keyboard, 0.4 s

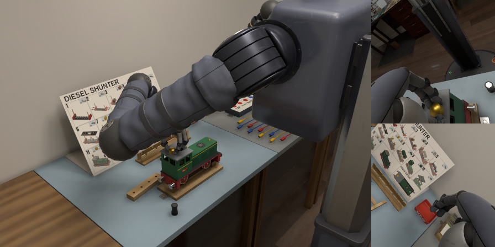R 183 442 1260, 0 100 0, -93 0 37, 78, tips 15 0 124, 24 93 126, 7 93 126, -10 40 66, -21 39 59. L -41 607 950, 1 100 0, -95 1 31, 13, tips 14 -31 124, 23 -60 125, 6 -60 125, -10 -43 56, -22 -42 51. Base. Camera 774, 0 48 88, 100 0 0

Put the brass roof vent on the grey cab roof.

L> a1 r6 q27 z7 thumb 1 13 2 index 1 -8 0 middle 0 -10 2
